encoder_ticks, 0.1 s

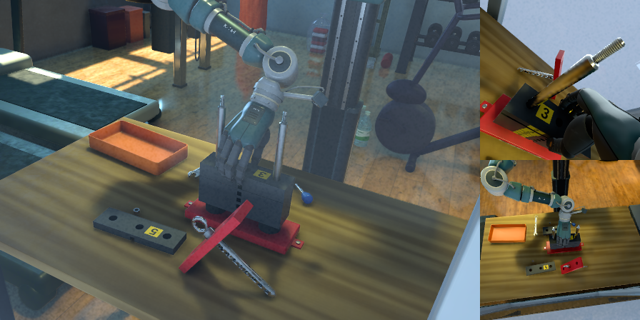R joints 66 32 -109 108 21 -78 100, 477 -51 936, -1 -10 -100, 100 -8 0, 48, tips 16 16 124, 21 78 125, 4 81 125, -12 82 121, -27 89 109. Torso joints 884. Base. Camera 1184 241 1395, -80 -35 -49, -44 90 7
2804,2411,809,3279,2285,1165,3185,48,16,16,124,21,78,125,4,81,125,-12,82,121,-27,89,109,884,0,0,2048

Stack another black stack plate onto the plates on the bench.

2804,2411,810,3279,2288,1164,3184,33,17,45,117,21,60,122,4,68,122,-12,78,121,-28,89,110,884,0,0,2048
